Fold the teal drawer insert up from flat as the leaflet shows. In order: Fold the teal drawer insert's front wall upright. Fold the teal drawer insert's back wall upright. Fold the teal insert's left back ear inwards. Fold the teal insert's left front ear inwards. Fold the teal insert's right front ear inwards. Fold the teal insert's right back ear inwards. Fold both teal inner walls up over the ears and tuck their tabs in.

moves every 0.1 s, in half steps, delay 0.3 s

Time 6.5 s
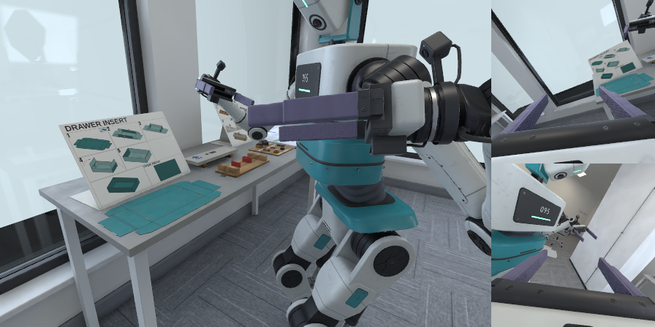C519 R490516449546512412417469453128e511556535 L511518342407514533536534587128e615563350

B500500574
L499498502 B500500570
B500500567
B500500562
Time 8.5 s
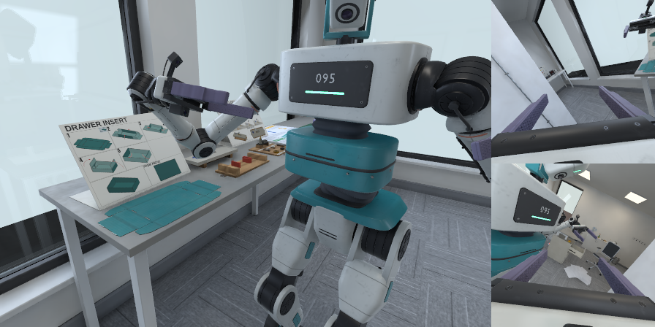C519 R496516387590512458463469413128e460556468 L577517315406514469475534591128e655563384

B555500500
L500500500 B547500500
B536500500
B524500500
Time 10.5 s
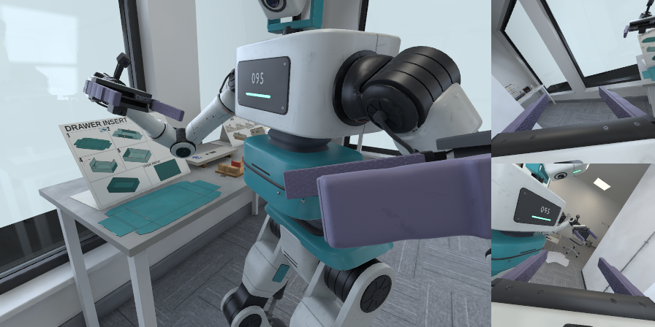C519 R454516383572512431437469429128e448556473 L508517288401514500505533594128e602563327

B500500420
B500500420
B500500420
B500500422
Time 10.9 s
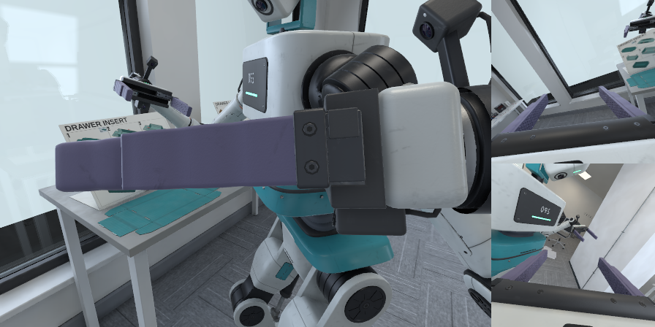C519 R452516406550512414420469449128e468556493 L478517301405514527530533589128e582563314

B500500424
B500500427
R501500498500498500500 B500500431
B500500436
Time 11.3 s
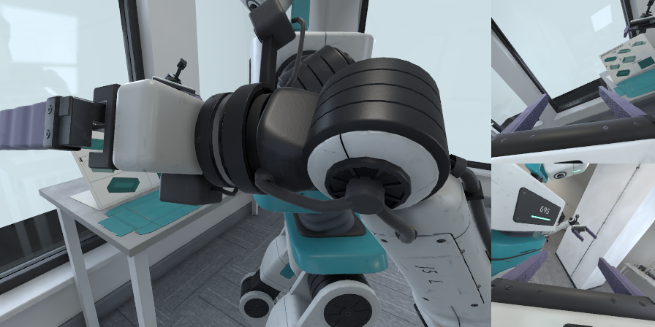C519 R455516428527512404410469470128e492556508 L455517319414514550551533579128e559563306

B500500441
B500500447
L501500498 B500500453
B500500460
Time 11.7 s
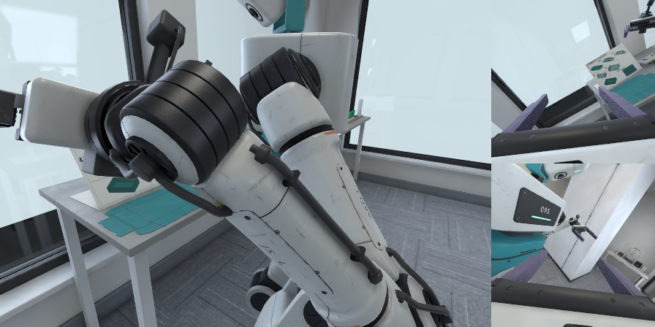C519 R463516445507512401406469490128e516556516 L439517339427514567567533566128e538563304

B500500467
R498500499 B500500474
B500500482
L500500497 B500500490
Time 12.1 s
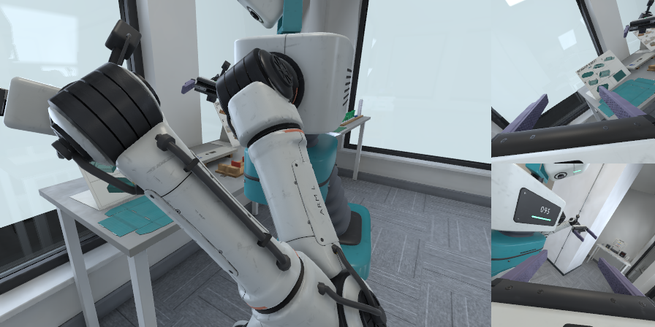C519 R470516456492512401405469504128e533556518 L431517355438514577576534555128e523563306

hold
hold
R490504497507506504460 L496506507499504507460
R478510492516510509460 L494514516496510515460
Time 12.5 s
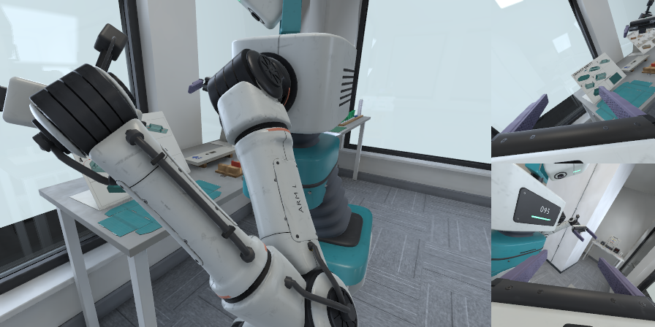C519 R473516460486512402406469510128e540556518 L428517361443514581579533551128e518563307

R465516489525516516460 L490522528492514525460
R455520485533520523500 L486526538489518532460
R448526485541522526460 L483530551485520540460
R442530485545522530460 L478532560481520541460
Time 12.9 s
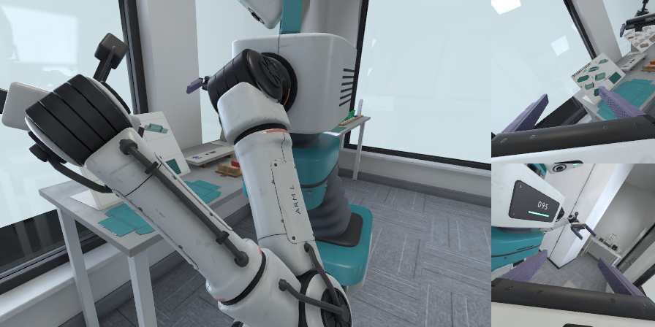C519 R471517459482517403407465511128e539555519 L427519363445513582579539547118e516565308

R441530487547522534460 L474532565478518542460
R441526489546520536460 L473534563475514542460
R442522491543518536467 L471534562469512542500
R445518490540516536500 L470536561467510543500
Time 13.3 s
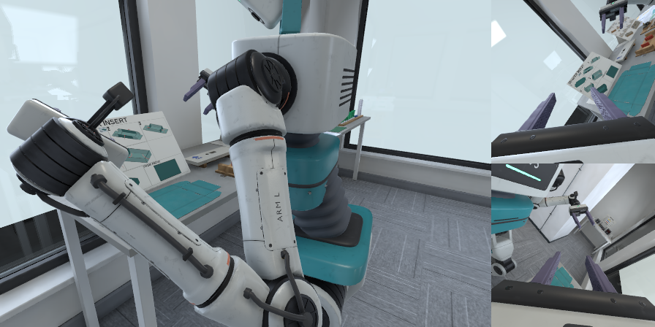C519 R460523455461538416419443511053e537551521 L423525374455508589570565530088e509571314

R447516489536516538500 L469540558465508541460
R448512490533514541500 L471540556464508543460
R454510492530512541500 L471542556463506544460
R460508492528510542500 L470542554461506546460
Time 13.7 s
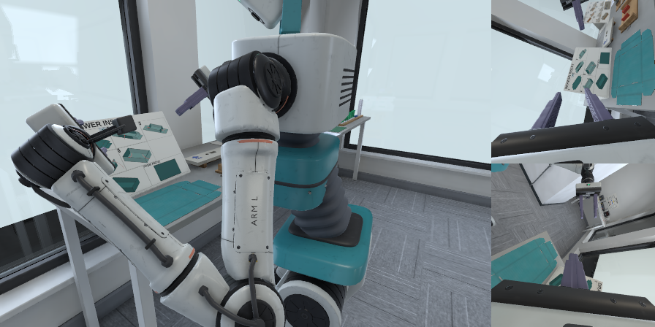C519 R448527453441548435436423501000e533549521 L417532386461513591550586509058e499572316

R465506492525510542500 L475538552460506550460e462496505
R470506493524510543500 L474536549460506553477
R477504493525508545500 L476532547462506554500
R485502493526508543500 L477526546462506554500
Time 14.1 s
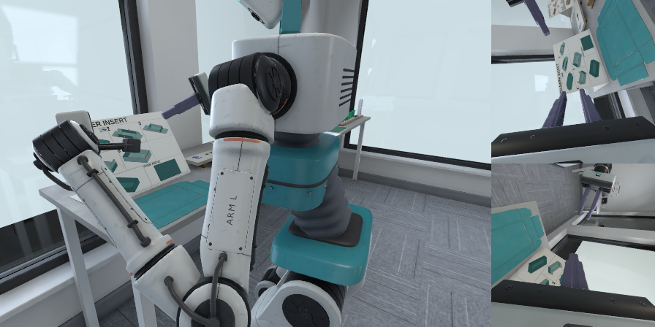C519 R436530450419538455466408483000e533555517 L410543401460527588514596477022e489571315

R494502495526508543500 L479518543462506557500
R500500494529506543500 L481512541465506560500
R505498491532504543500 L483506538468508559500
R509496489535504543500 L486502535468508559500
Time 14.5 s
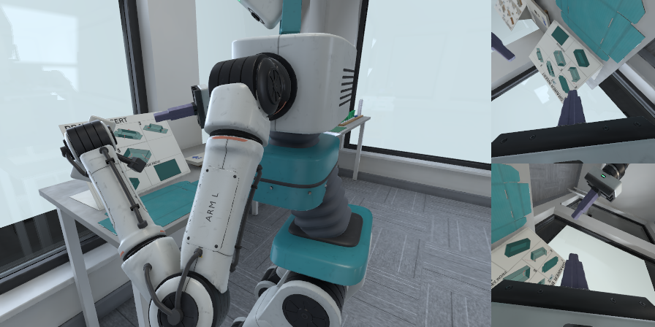C519 R431531448408516465496406466000e541564510 L404550412452535580475582449000e482570317

R515496489536500544500 L489498532470508561500
R517496486539496544500 L493496530472508560500
R520496483542494543500 L498496530475508560500
R524498481542492543500 L501496530477510559500
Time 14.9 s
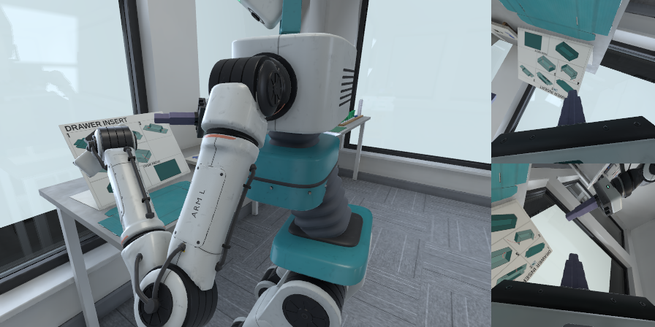C519 R432530447405492470525421444000e552571503 L400552421441531575441546434000e478570319

R528502482543488545500 L505496528477512559500
R530504483545486546500 L509494526479512558500
R533506486545484546500 L514496527479512558500
R536510486545482543500 L518496528481514560500
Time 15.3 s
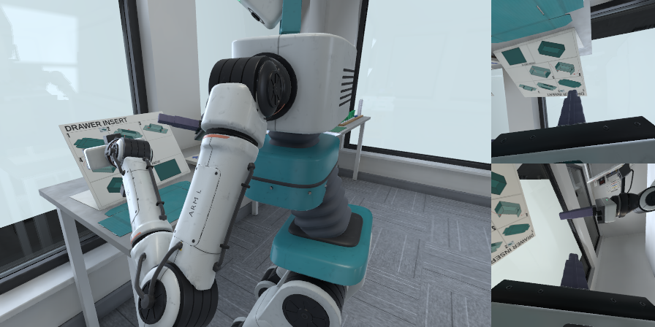C519 R437530443413471459550454426000e559571502 L399551428435517574425500434000e478570319

R537514490545480543500e487482525 L522496529482518558500
R539518491546478544500 L526496528484518560500
R539524491546478544500 L529496527484520562500
R539526491546476544500 L531498529484522562500
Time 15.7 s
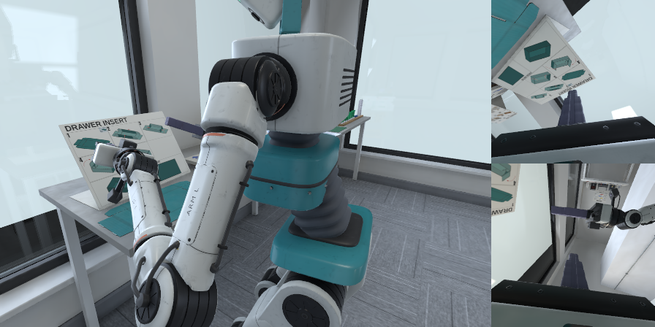C519 R444531440432461438567502425000e560568507 L402550434438501579430455445000e478569317

R538530493546474544500 L532498527485524561500
R536536491545474546500 L535500524487526562500
R535540490545472546500 L534504521485528564500
R532542490545470543500 L534510518484528562500
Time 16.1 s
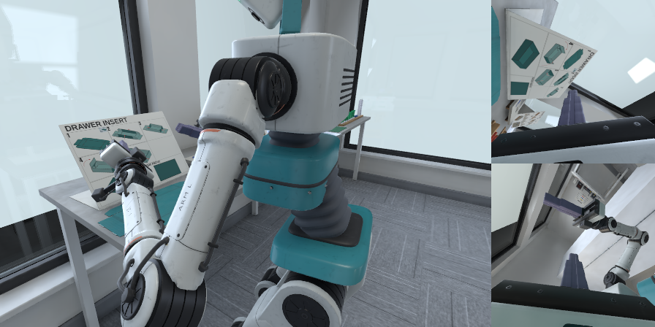C519 R453537438457468416568550446000e554564513 L408549441454486588453419463000e474567316

R528546492546468542500 L534514513484530562500
R525550492546468542500 L532518509484532562500
R521552494545466540500 L527524505484532560500
R518554494544464537500 L529528503484534560500
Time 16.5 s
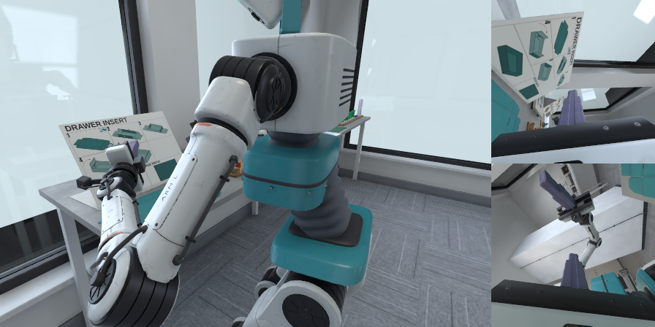C519 R460545436485489402551584483000e544559517 L416550446481482597492402480000e465562315

R515554497544464537500 L527534502481534560500
R513554498546464536500 L526538501481534560500
R508554499545464533500 L527542502481536560500
R507554501545462533500 L527546505479536558500
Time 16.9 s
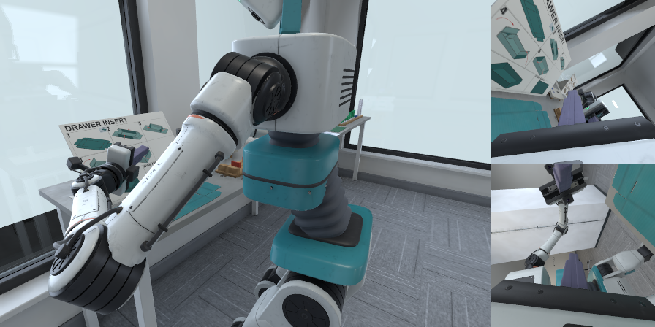C519 R465557435510522403521595524000e531552518 L423555448513494599535407489000e454556317

R504554501545462533500 L525550505479538558500
R500552503545464533500 L523552507479538558500
R497552503544464532500 L521554510479538558500
R495550503544464532500 L516556509479540558500
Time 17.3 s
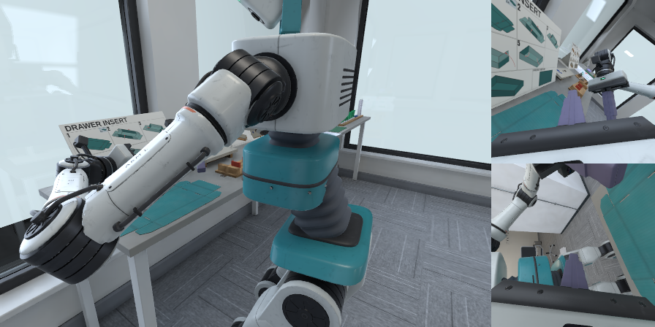C519 R468569435525557422484582555000e519545517 L429565448536520591571430488000e444549323

R492548504544464532500 L512556508479542558500
R489546504545464530500 L511552509479540558500
R487540502541466526500 L506546508482536553500
R489532501535472524500 L503540505484532544500
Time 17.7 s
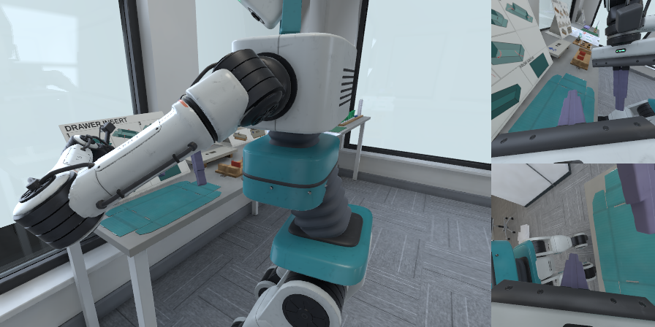C519 R467581436524585454448551568000e508539513 L433577450545552573589464471000e436544334

R492524501526480519500 L502530504486524532500
R494516500517486514500 L502520504492518522500
R497508500508492506500 L502510501495510512500
hold
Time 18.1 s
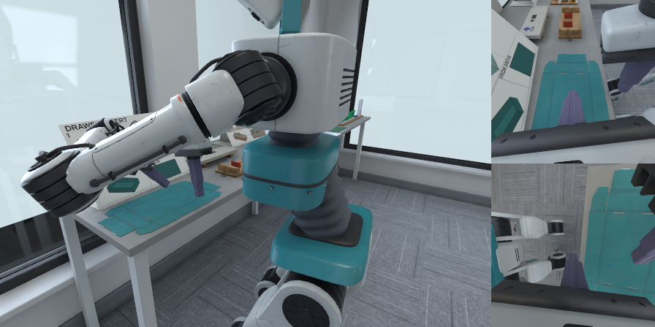C519 R464590436511599487424517562000e499534506 L434588452536578551586494449000e431539345

R500500500500500500500
hold
R500502500 L502504501
R497520500 L499520502
